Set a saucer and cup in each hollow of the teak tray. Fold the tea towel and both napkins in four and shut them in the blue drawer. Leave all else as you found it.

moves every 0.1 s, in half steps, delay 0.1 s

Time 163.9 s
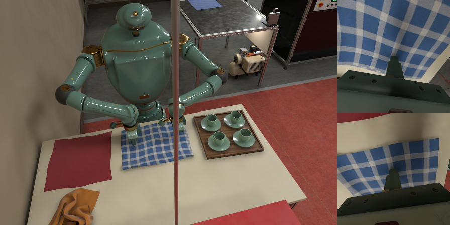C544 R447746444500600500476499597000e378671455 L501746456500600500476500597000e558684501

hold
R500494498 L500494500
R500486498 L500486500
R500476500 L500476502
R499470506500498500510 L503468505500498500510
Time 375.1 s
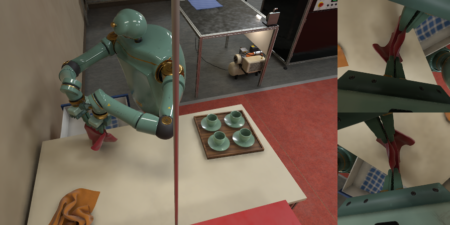C544 R398712448515599492451500413003e363678516 L413712438481597511550500587003e491672404

R499498504500502500500
L501500501
hold
hold
hold
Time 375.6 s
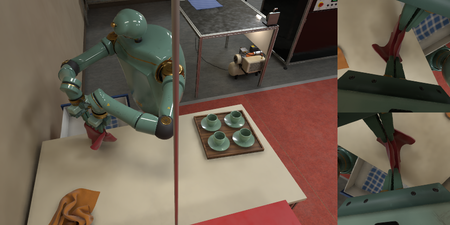C544 R397712449515599492449500414003e362677518 L413712438481597512551500586003e490672404

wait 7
B500500497
B500500486
B500500470
B499500454
B499501442
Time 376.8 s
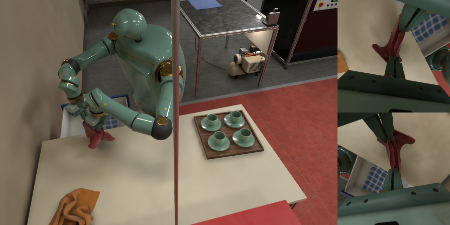C544 R395712451514599492446500416003e361677523 L410712440481597512554500584003e484672403

B499501436
B499500437
B499500442
B500500454
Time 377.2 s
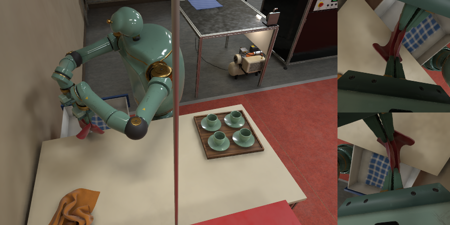C544 R379712469512599489431500428003e359677544 L392712455484597516569500572003e459672405

B500500470
B500500487
hold
hold
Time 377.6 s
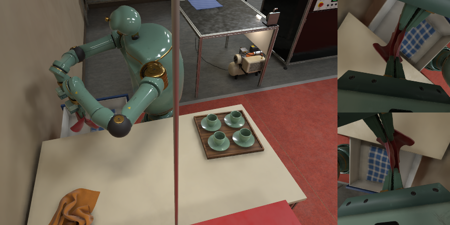C544 R372712479511599487424500435003e360677556 L384712464485597517576500565003e446672407

hold
hold
R501498503 L499498502
R496500514499504502500 L495500511499504502500
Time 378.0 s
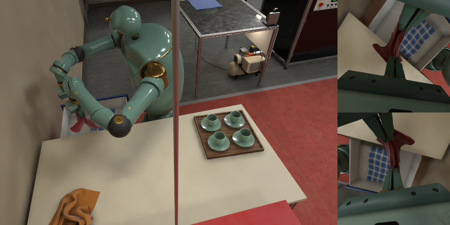C544 R372712479511599488424500435003e360677555 L384712464485597517576500565003e446672407

R493500527498508506500 L488500523498508506500
R488502543497514507500 L477502538497514507500
R484502552496516509500 L471502546496518509500
R482502557496518509500 L471502548495518511500
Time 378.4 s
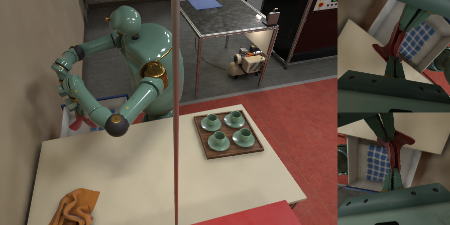C544 R371712484507599485421497439003e358678561 L381712468483597517579503561003e442672409

R482502557498518510500 L471500548495518511500
R482502557498518510500 L471500548495518511500
R482502557498518510500e492504560 L469502547497518512500
R482504557497518512500 L469504547497518512500
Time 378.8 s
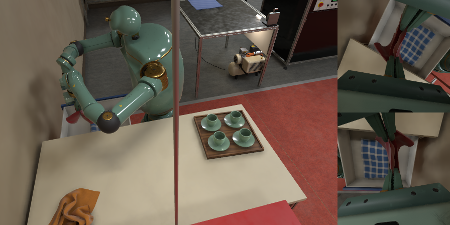C544 R366713496497598482414489451003e354678575 L374713479478596516586511549003e433674415

R484506556497518512500 L471506546495518511500
R485512555497518512500 L474512545494518513500
R486520548498516514500 L476520542496516515500
R488528543498514519500 L479530534497514518500
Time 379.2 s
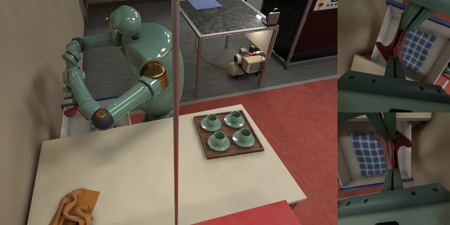C544 R362714508487597479409480463003e353679588 L368714489473595517591520536003e425677422

R491534537498514521500 L482536527496512520500
R493538532498514519500 L486538522495512522500
R494540528498512519500 L489542519496512520500e509556510
R497540523499508517500 L494544515497508516500
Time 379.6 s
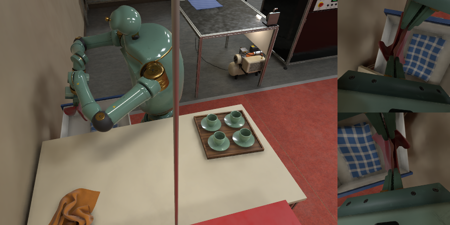C544 R360721515473594479410468472003e354683595 L364720496463591518591531528003e424686426

R499540517501506513500e510536511 L496542509496504514500
R500540511500504511500 L499540502495502511500
R501540507499502508500 L503542499496500509500
R502540505499500508500 L503542497497500507500
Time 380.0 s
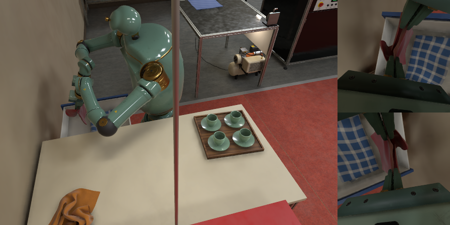C544 R360730519461590479412457478003e357690598 L362730500453586519588543521003e426695428

R503540503501500509500 L502540494497500507500
R504536502499500506500 L505538493497498507500
R504532502500500504500 L505534493497498507500
R503526503500500504500 L504526495
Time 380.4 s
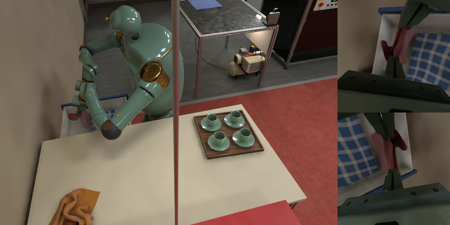C544 R360738519457588478415453479003e359697599 L362737500449584518586547521003e429702429

R501518503500500504500 L502520494
R501510503 L501510494497498501500
hold
hold
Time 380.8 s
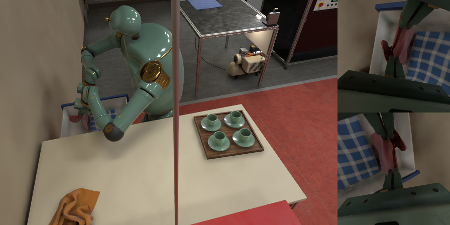C544 R361743519454586477416450479003e360700600 L363743500447583518584550521003e431705429

hold
hold
hold
hold
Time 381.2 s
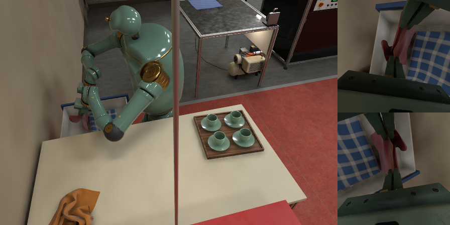C544 R361743519454586477416450479003e360700600 L363743500447583517584550521003e431705429

hold
hold
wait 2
R506496502 L509498495
R512494503500500500500 L515496496496498500500
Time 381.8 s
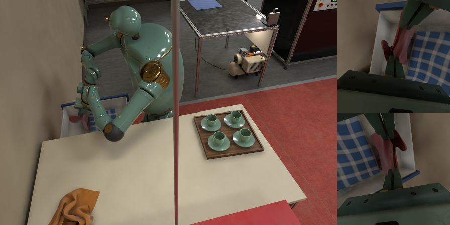C544 R361743519454586477416450479003e360700600 L363743500447583517584550521003e431705429

R520494504498498499500 L523494497496496500500
R526494505498498499500 L527494498494496499500
R528494506 L530496500494496498500
R531496504500498500500 L530498500
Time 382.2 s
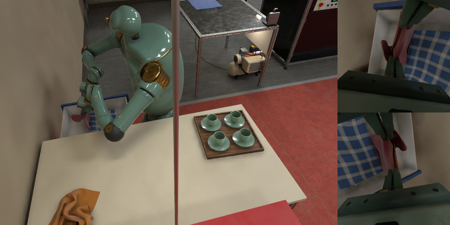C544 R365742520455586475416450479003e361700600 L368741501446583515584550521003e431705429

R530500506499498497500 L530500502497498497500
R530504506 L532504503497498497500
R530504506502500496500 L532506503497498497500
R532506507502500496500 L532506503
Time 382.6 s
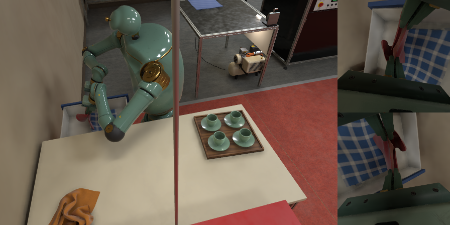C544 R371742521456586474416451479003e361701599 L373742502448584513585549521003e432705429

R530508506 L530508502497498497500
R530510506500500496500 L530510502498498495500
R528512506501500494500 L529514504501498494500
R527516507503498493500 L529516504501500492500
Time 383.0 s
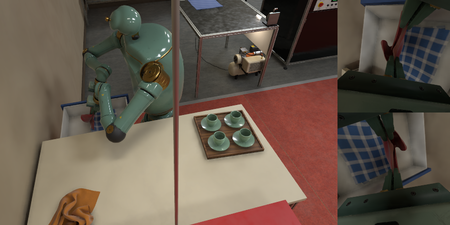C544 R377744522459587474414453479003e362703598 L379743503450586512586547521003e433706429

R527518507503500493500 L527518503501500492500
R525518507501500492500 L525520502501500492500
R524520506501500492500 L524522504501500492500
R523522508503500493500 L524522504501498492500
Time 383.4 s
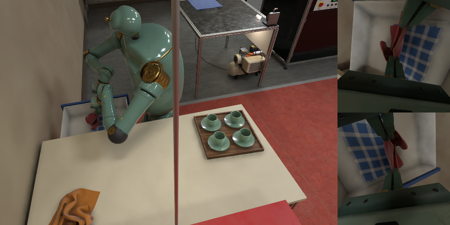C544 R383748524464590475412459478003e363706598 L386748505455588514588541522003e435708429

R523522508503500493500 L523522503499498491500
R522524505501500492500 L523522501499500491500
R520524504502500490500 L521524502501500492500
R519524506502500490500 L521526502502500490500
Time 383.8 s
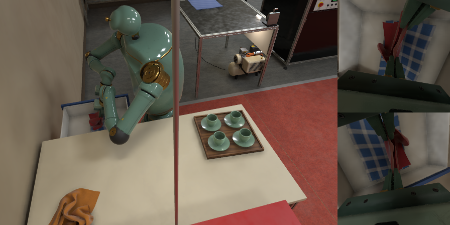C544 R388753525469592476409464478003e365709599 L390752506461591515591536523003e436710429

R519524506504500491500 L521526502502500490500
R519526506504500491500 L519524502502500490500
R517524505502500490500 L517524501501500492500
R515520504501500492500 L517522501501498492500
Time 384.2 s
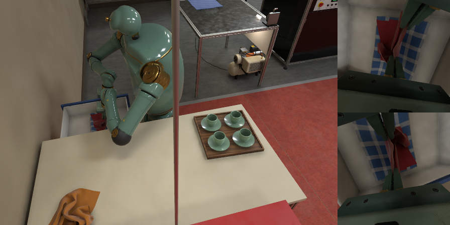C544 R392758526476595479407471477003e367711600 L394758507467593517593529523003e438712429

R511516505502500494500 L513516501501498494500
R509512504502500494500 L509512499501500494500
hold
L503502497
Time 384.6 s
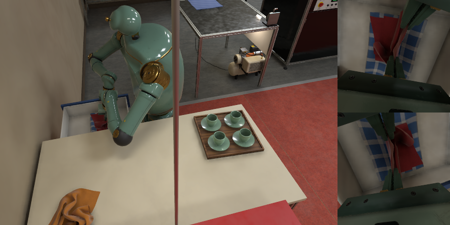C544 R394761527480596479406476477003e368713601 L396761507471594518594524524003e439714430

hold
hold
R504502502501500498500 L504502500499500497500
R510504502502500494500 L508504501500500496500
R514506502502500490500 L514504504501500492500
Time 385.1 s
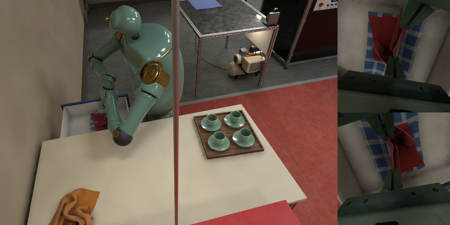C544 R395762527481596480406477477003e368713601 L397762508472594518594523523003e439714430

R518506503502500490516 L517504505501500487517
R520504504502500490500 L519504506502500490500
R520502504501500492519 L519502506501500492517
R520502504501500492500 L522500505501498492500
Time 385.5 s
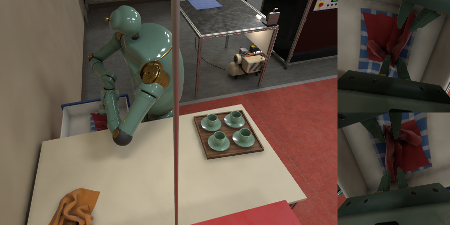C544 R398763528488598481404484476032e369713601 L401763509479596519596516524033e439714430

R520502504501500492500 L521500507501500492500
R522500505501500494500 L521500507502500494500
R524498504502500494500 L524500506502500494500
R526498505502500494500 L526498505502500494500
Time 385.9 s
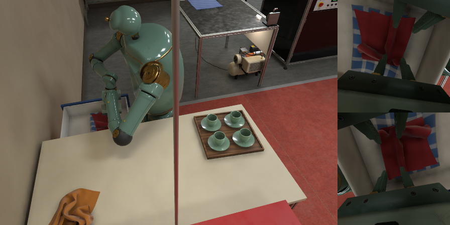C544 R402763528493598482404489476036e370714601 L404763510483597520596512524036e439714430

R524496506501500494500 L524494506501500494500
R517480505501500494500 L516480503501500494500
R509462504503500493500 L509462499501500492500
R502452501503500493500 L502450494503500493500
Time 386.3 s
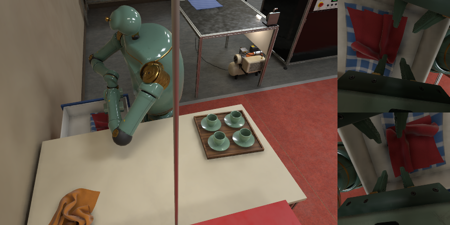C544 R407762530497599483403493476036e369714600 L409761511488597521597507524036e439713430

R496446500501500492500 L499446493503500493500
R492444503502500494500 L497444488501500494500
R492444503504500495500 L495444482496500494500e477458488
R488444502505500498500 L495444472493500495500
